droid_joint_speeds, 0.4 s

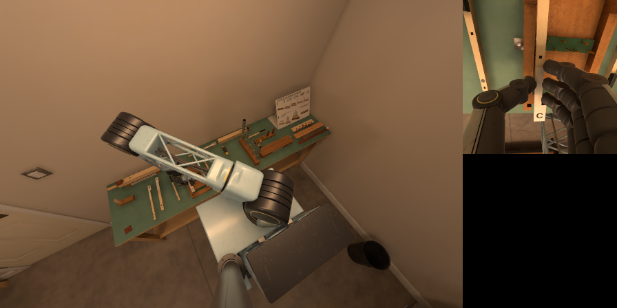R joints -42 75 -11 104 59 8 68, 528 267 94, 0 -8 -100, 4 -100 8, 7, tips 0 -17 176, 30 13 178, 0 13 178, -30 13 178. Torso joints 893. Base. Camera 0 172 1228, 45 -24 -86, -47 -88 0

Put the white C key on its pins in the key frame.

[-0.01, 0.04, -0.01, -0.04, 0.02, -0.01, 0.04, 1.00, 0.000, 0.000, 0.000, 0.000, 0.000, 0.000, 0.000, 0.000, 0.000, 0.000, 0.000, 0.000, 0.000, 0.000, 0.000, 0.000]
